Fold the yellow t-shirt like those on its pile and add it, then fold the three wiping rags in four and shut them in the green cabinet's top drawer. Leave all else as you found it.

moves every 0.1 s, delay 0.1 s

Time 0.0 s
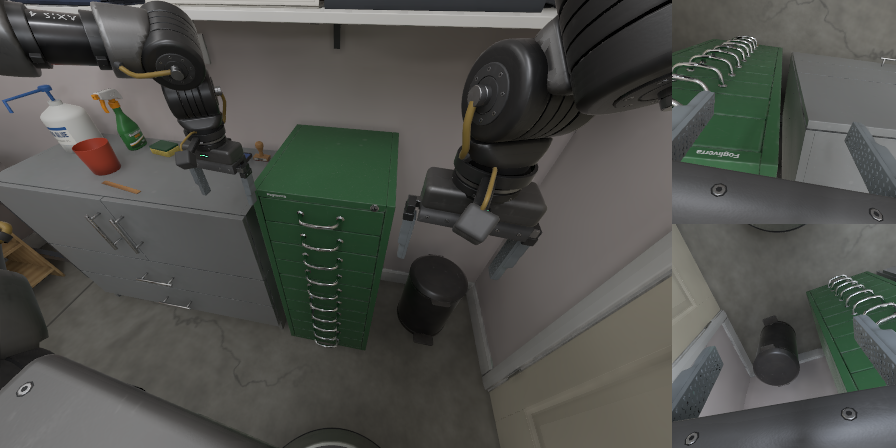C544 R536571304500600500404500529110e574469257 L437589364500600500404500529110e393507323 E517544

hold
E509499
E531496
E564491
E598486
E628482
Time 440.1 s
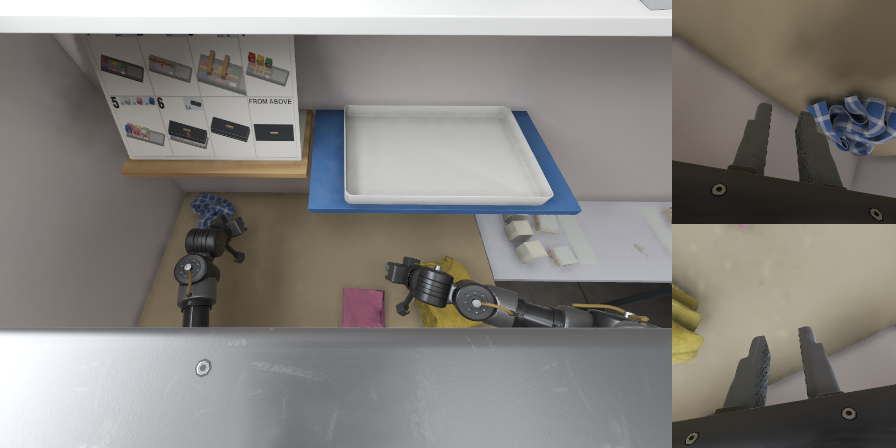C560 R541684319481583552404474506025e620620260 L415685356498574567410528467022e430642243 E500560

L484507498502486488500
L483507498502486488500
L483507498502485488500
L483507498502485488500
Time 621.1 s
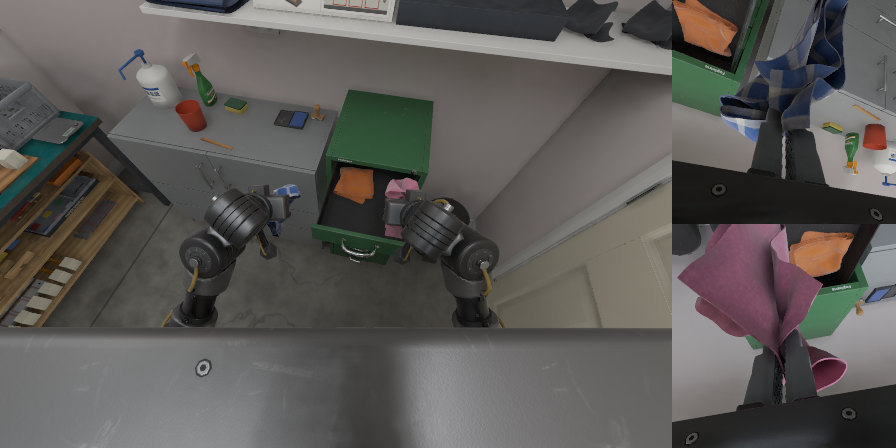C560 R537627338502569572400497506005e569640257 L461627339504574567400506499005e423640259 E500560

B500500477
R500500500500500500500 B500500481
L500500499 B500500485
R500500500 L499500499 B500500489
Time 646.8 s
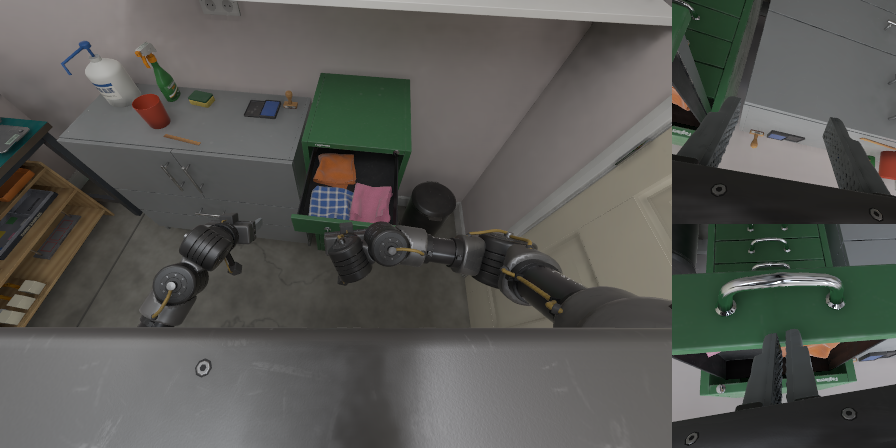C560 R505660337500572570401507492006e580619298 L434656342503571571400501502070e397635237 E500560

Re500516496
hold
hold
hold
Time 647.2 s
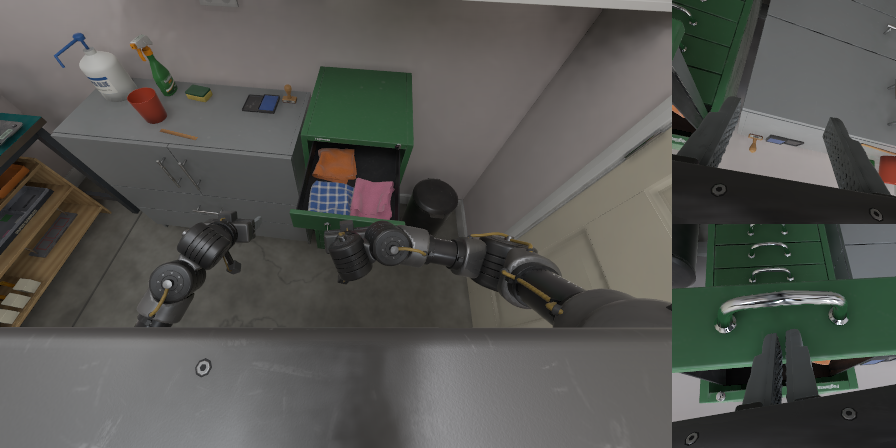C560 R505658337500572570401507492006e581620297 L434654342503571571400501502070e397636237 E500560

R500501500
hold
R501506503
R502510507
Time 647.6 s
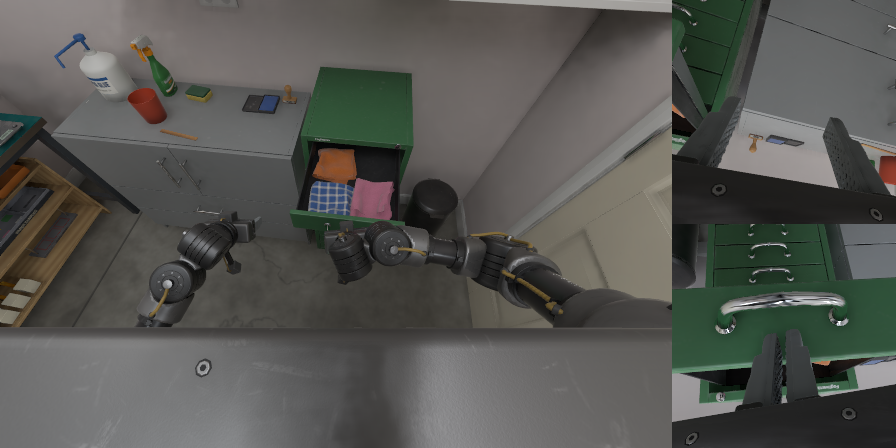C560 R505658337500572570401507492006e581620297 L434654342503571570400501502070e397636237 E500560

R502512511
R501509513 L500500500
R501505512
R501502511
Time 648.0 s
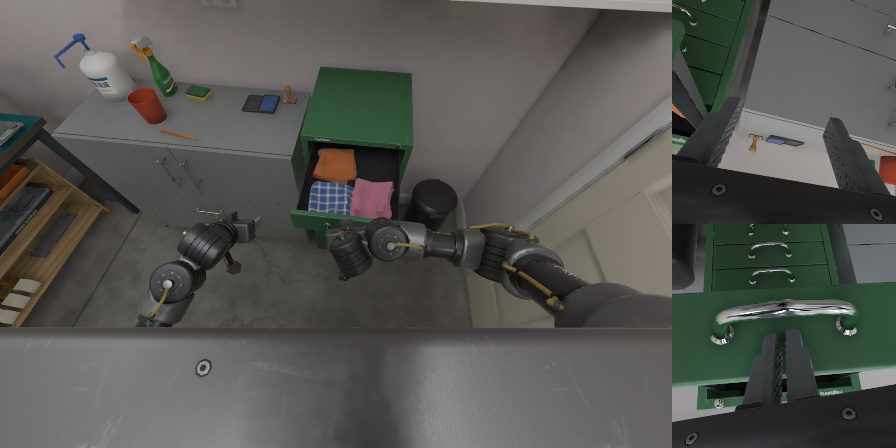C560 R505662341500572570401507492006e581617301 L434654342503571570400501502070e397636237 E500560

R502501513
R503501518
R503501523501499500500
R504501526
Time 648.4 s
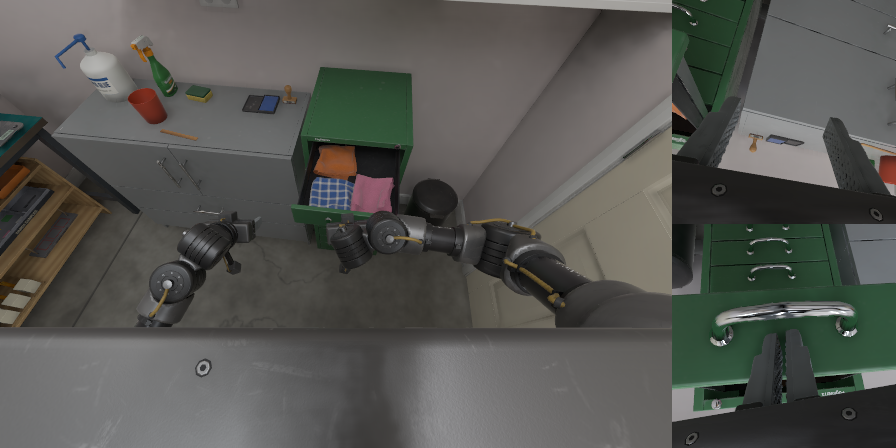C560 R506662347500572570401507492005e581615303 L434654342503571571400501502070e397636238 E500560

R504501529501499501500
R505500531502500501500e501478519
R505500534503500501500e500473523
R505500535503500501500e500472523
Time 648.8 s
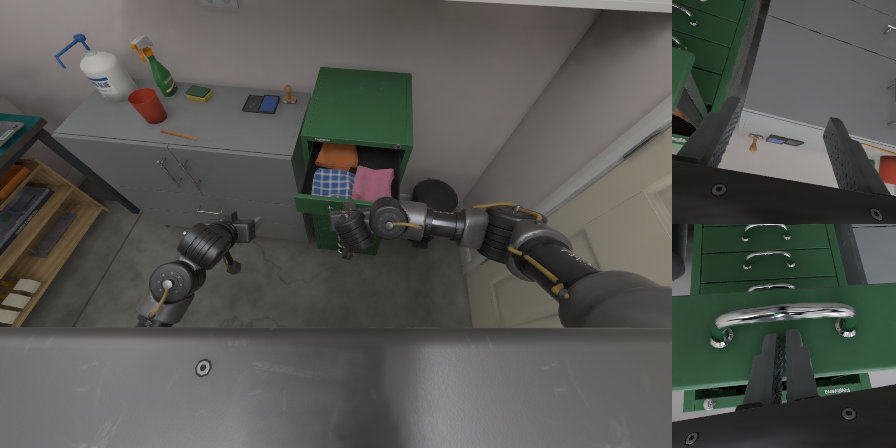C560 R507663357498570571401506492005e582609308 L434654342503571571400501502070e397636238 E500560

R506499536503500502500
R506499535503499502500
R506499536503499502500
R506499536503499501500
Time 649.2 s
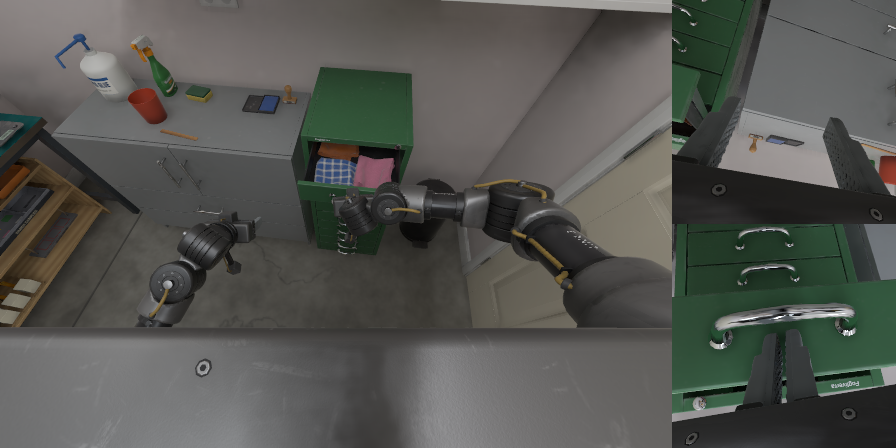C560 R509663370496568573400504491005e582600315 L434655342503571570400501502070e397636237 E500560

R506499536503500501500
R506500535504500501500e494485511
R506500535504500501500e493486510
R506500535504499501500e491488509
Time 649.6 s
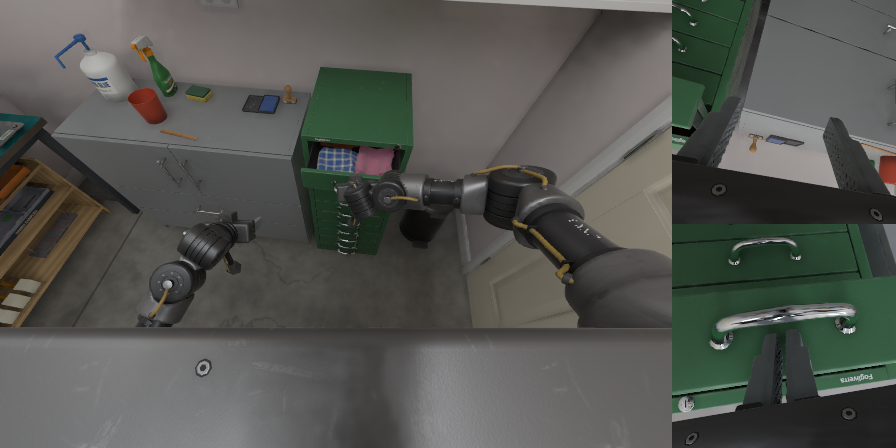C560 R511662383495565576400503491005e580594319 L434654342503571571400501502070e397635238 E500560

R505499534503500502500e492492506
R505499533503499502500e491494505
R505500531e491496504
R504500530503499501500e489497503
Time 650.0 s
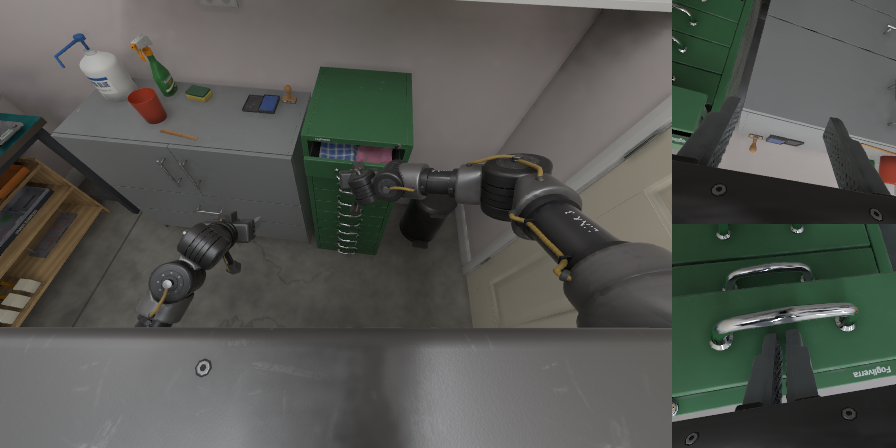C560 R513662395493562578401501490005e577590322 L434654342503571570400501502070e397636237 E500560

R503500527e488498503
R503500524503500501500
R503500521
R502500519502500501500
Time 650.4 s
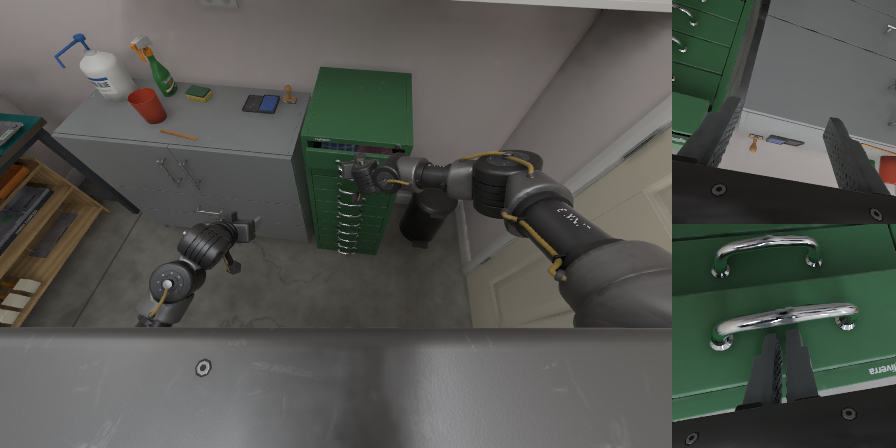C560 R514662405492559580401500489005e573589323 L434654342503571570400501502070e397636237 E500560

R502500516
R502500513
R501500510501500500500
R501500508
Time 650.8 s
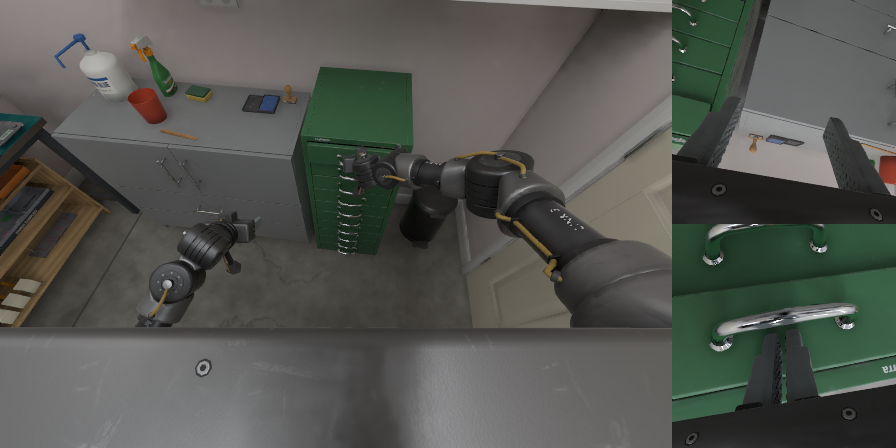C560 R515662411491558581401500489005e570590323 L434654342503571570400501502070e397636238 E500560

R501500505
hold
R501500500
hold
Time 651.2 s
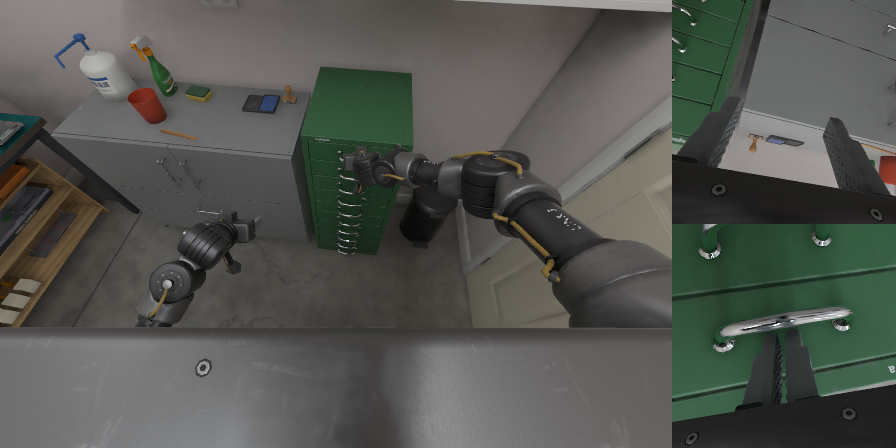C560 R515662412491558581401500489006e568590323 L434654342503571570400501502070e397636237 E500560

hold
hold
R501500502501500501500
R501500504
R501500506
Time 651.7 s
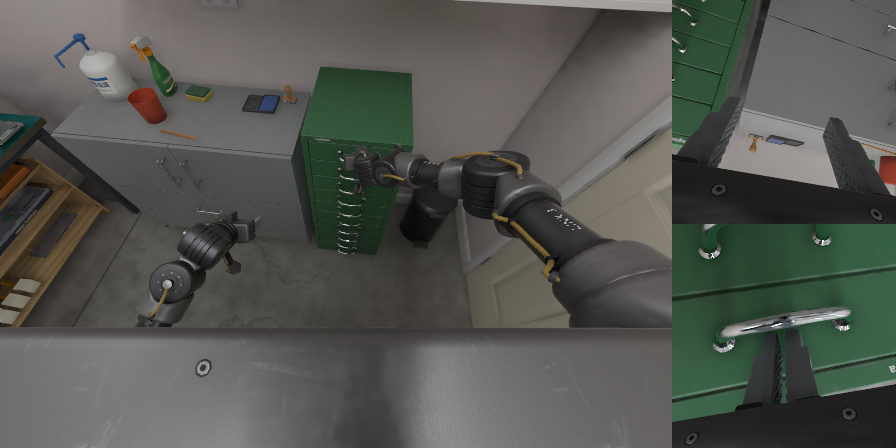C560 R515662413491557582401499489006e569590323 L434654342503571570400501502070e397636237 E500560

R500499506
R500499505
R500500504
R500500504
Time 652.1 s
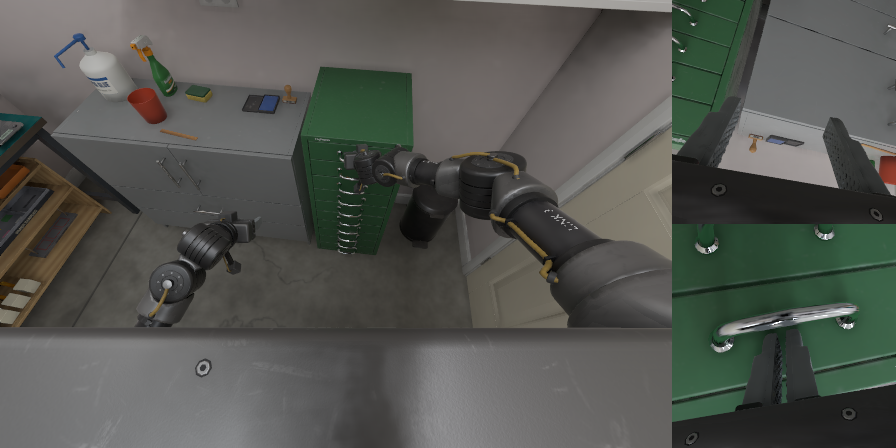C560 R515662415491557582401499489006e567590323 L434654342503571570400501502070e397636237 E500560

R500500505
hold
hold
R501495494500499500540e511494502
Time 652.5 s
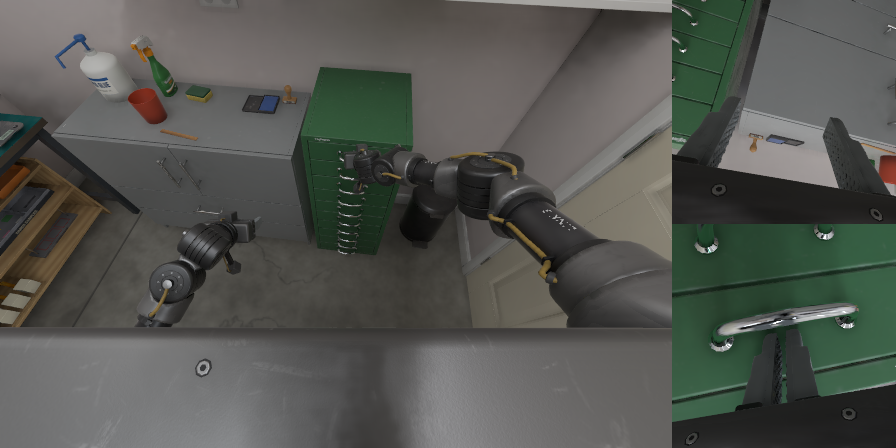C560 R515662415491557582401499489006e566591323 L434654343503571571400501502070e397636238 E500560

R501490481500499500540e525491502
R504487468499500500540e535489502
R507486462498500499540
R510484462498500499537 L501498499501500500500
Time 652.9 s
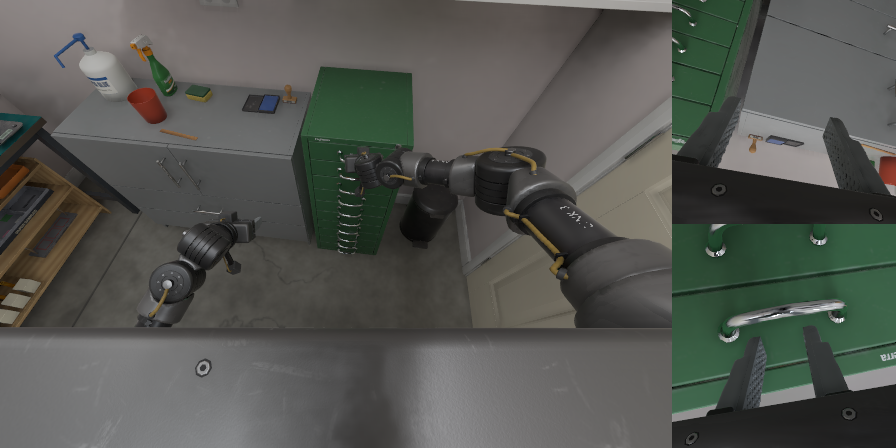C560 R516658405491558581401499489047e577587323 L434654342503571570400501502070e397636237 E500560

R510485462498500499500
R513489461497501499500e531497493
R516492461e530497492
R518494461497501498500e529498491
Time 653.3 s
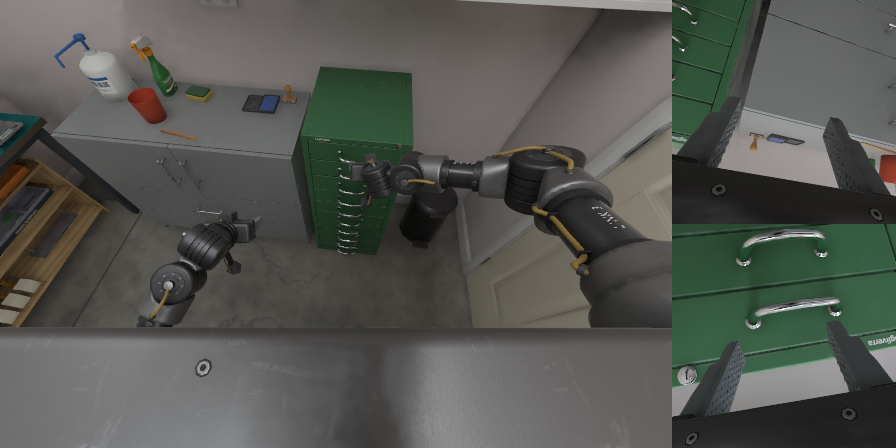C560 R521653391492560579401500490069e589585321 L434654342503570571400501502070e397635237 E500560

R519494461
R519493461497501498500
R519494461
R519494461497501498500e524507485 L500500500
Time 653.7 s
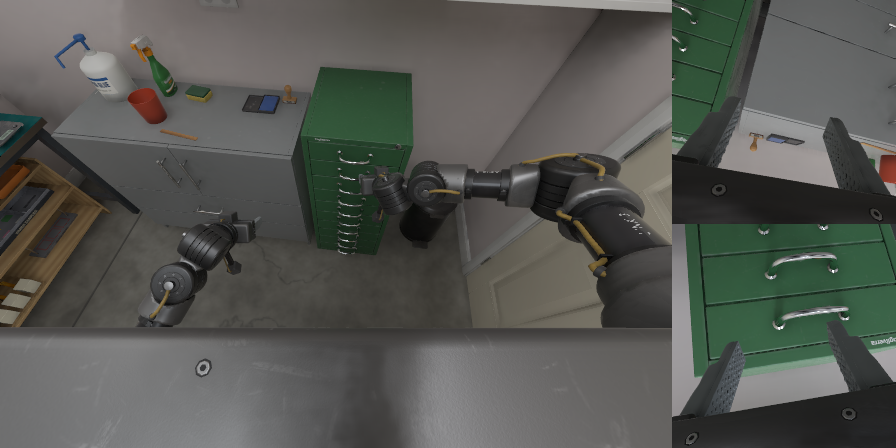C560 R527651378494563578400502490069e597586318 L434654342503570571400501502070e397635237 E500560

R518494461498501498500e522510483
R518494461498501498500e521516479
R517495463498501498500e519523475
R512496476e512519481
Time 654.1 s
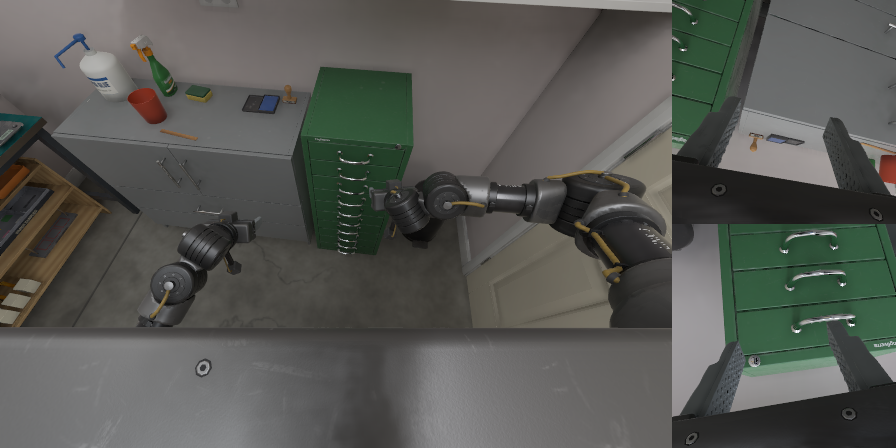C560 R535649362496565576400504491069e608592309 L434654342503570571400501502070e397635237 E500560

R506498490499500499500e504510490
R501500499
hold
L499501500
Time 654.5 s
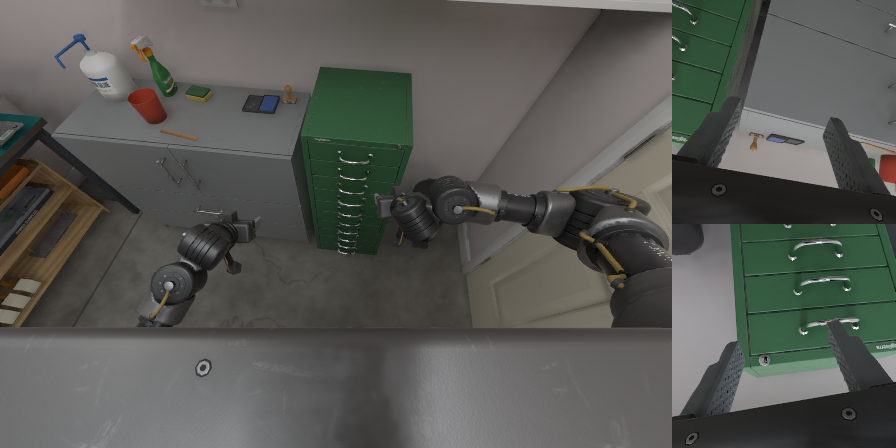C560 R536648359497566575401505491069e610594306 L434654342503570571400501502070e397635237 E500560

hold
hold
hold
hold
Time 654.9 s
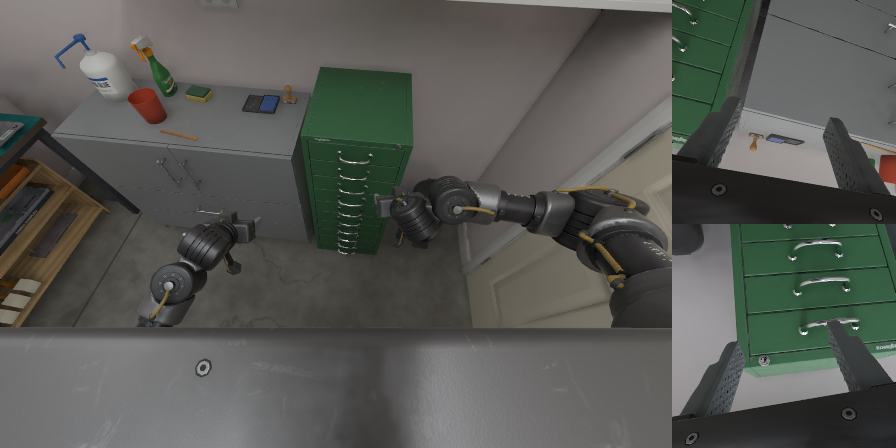C560 R536648359497566575401505491069e609594306 L434654342503570571400501502070e397635237 E500560

R500500500
R500500500
hold
hold
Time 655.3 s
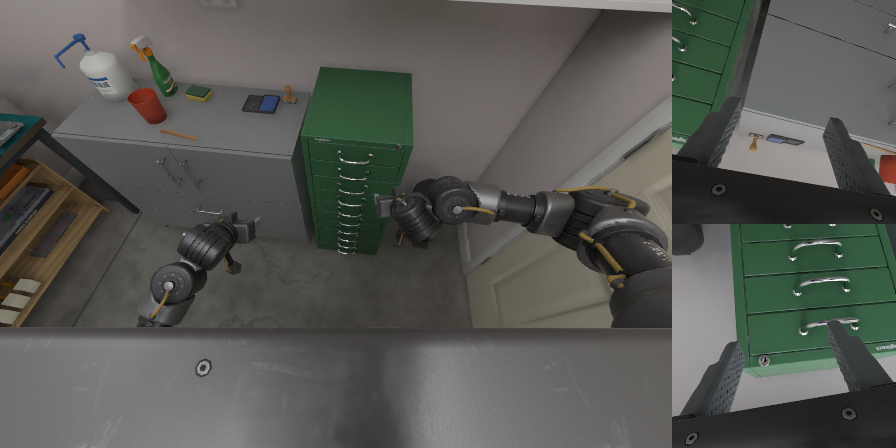C560 R536648359497566575401505491069e609594306 L434654342503570571400501502070e397635237 E500560

hold
hold
hold
hold
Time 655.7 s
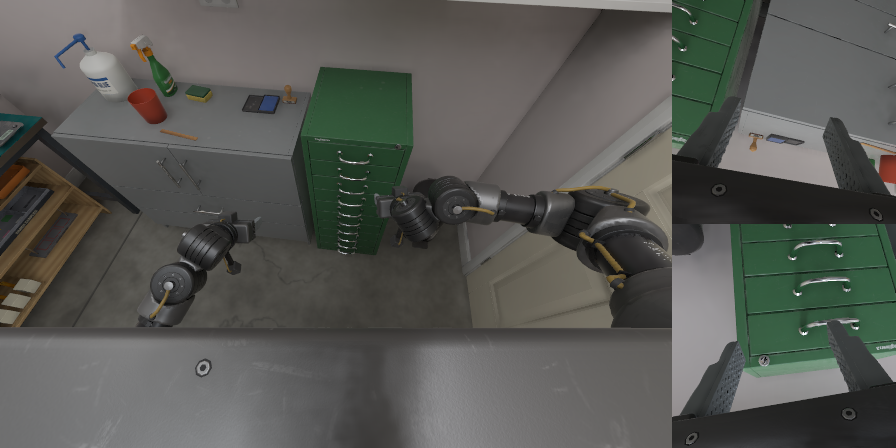C560 R536648359497566575401505491069e609594306 L434654342503570571400501502070e397635237 E500560

done
